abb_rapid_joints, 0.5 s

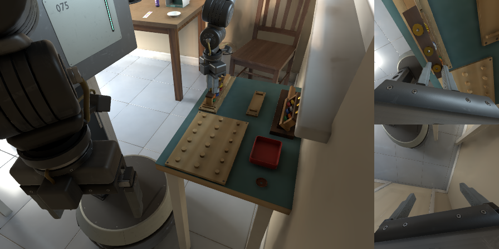R joints 131 47 -126 111 -76 24 -150, 480 -370 272, 0 0 -100, 88 47 0, 110. L joints 99 42 -120 132 -67 -11 54, 381 278 72, 0 0 -100, 84 -53 0, 27. Torso joints 693. Camera 696 -455 588, -39 64 -66, 88 48 -5
T_ROB_R: MoveAbsJ [131.3,46.6,-126.4,110.6,-76.3,23.9,-149.7], vmax, fine, tool0;
T_ROB_R: g_MoveTo 110.0;
T_ROB_L: MoveAbsJ [98.7,41.8,-120.0,132.3,-67.3,-11.2,54.2], vmax, fine, tool0;
T_ROB_L: g_MoveTo 26.9;
Set_torso [692.8];

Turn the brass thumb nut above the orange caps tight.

T_ROB_R: MoveAbsJ [131.4,46.5,-126.4,110.6,-76.4,24.0,-149.8], vmax, fine, tool0;
T_ROB_L: MoveAbsJ [99.1,41.5,-120.3,132.4,-67.4,-11.1,124.3], vmax, fine, tool0;
